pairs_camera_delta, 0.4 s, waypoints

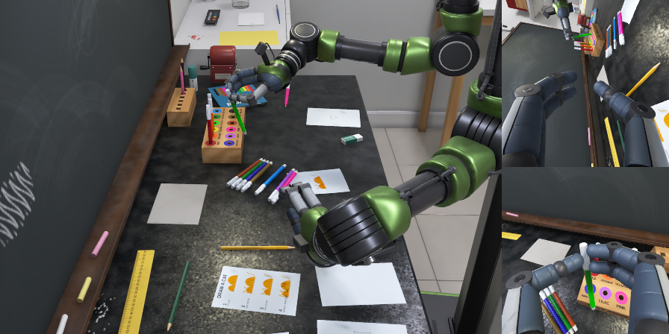R -52 -163 1299, -90 44 1, -27 -57 78, 4, tips 0 -10 129, 12 10 130, -12 11 130. L 71 66 968, -33 -37 87, 13 89 43, 22, tips 0 20 146, 12 -19 147, -12 -18 146. Base. Camera 734, -2 -84 -54

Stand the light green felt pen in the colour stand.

R: position x=-30 y=-67 z=+84 rotation rx=-4.4 ry=+10.6 rz=+27.3 grip=-4 thumb thumb_x=+0 thumb_y=+2 thumb_z=-1 index index_x=+0 index_y=-2 index_z=-1 middle middle_x=+0 middle_y=-1 middle_z=+0 | L: position x=+0 y=+0 z=+0 grip=-1 thumb thumb_x=+0 thumb_y=-1 thumb_z=+0 index index_x=+0 index_y=+0 index_z=+0 middle middle_x=+0 middle_y=+0 middle_z=+0 | base forward=+0 left=+0 turn_left=+0.0
